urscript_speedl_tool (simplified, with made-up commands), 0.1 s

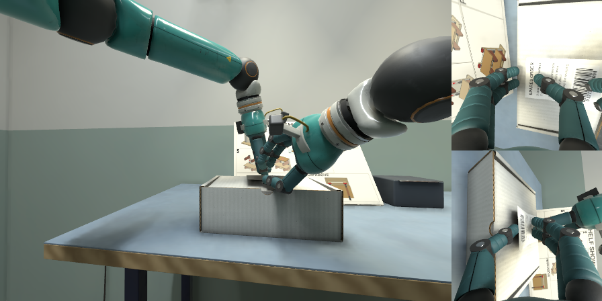R 84 32 358, -41 41 82, 7 -88 48, 20, tips 0 -21 146, 12 16 147, -12 16 147. L 96 43 458, 24 96 16, -16 21 -97, 23, tips 0 20 145, 12 -20 146, -12 -20 146. Base. Camera 152, 0 -1 100, 100 0 0

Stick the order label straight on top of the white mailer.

right: speedl(in_tool([0.000, 0.000, 0.000, 0.00, 0.00, 0.00]), a=5)
right: rq_move(218)
right: set_thumb([0.000, 0.000, 0.000])
right: set_index([0.000, 0.000, 0.000])
right: set_middle([0.000, 0.000, 0.000])
left: speedl(in_tool([0.000, 0.000, 0.000, 0.00, 0.00, 0.00]), a=5)
left: rq_move(200)
left: set_thumb([0.000, 0.000, 0.000])
left: set_index([0.000, 0.000, 0.000])
left: set_middle([0.000, 0.000, 0.000])
set_base([0.000, 0.000, 0.00])
